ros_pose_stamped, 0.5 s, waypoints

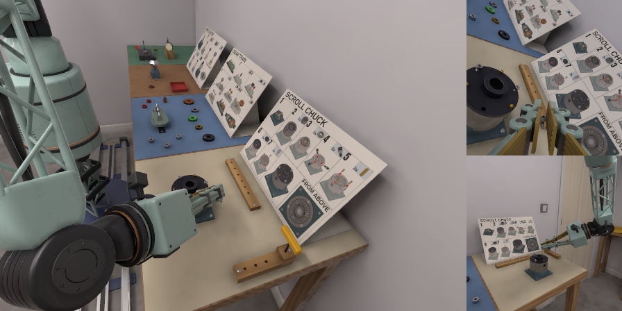R -279 -811 998, 86 -26 -44, 2 -84 54, 8. Base. Camera -640 -920 1419, 77 15 -62, 27 -96 9
pose: {position: {x: -0.2786, y: -0.8105, z: 0.9980}, orientation: {x: 0.836, y: 0.149, z: 0.471, w: 0.239}}
gripper: {position: 0.0084}
base: {forward: 0.0000, left: 0.0000, turn_left: 0.000}

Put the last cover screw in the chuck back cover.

pose: {position: {x: -0.2896, y: -0.7658, z: 1.0063}, orientation: {x: 0.788, y: -0.103, z: 0.545, w: 0.268}}
gripper: {position: 0.0000}
base: {forward: 0.0001, left: 0.0001, turn_left: 0.000}
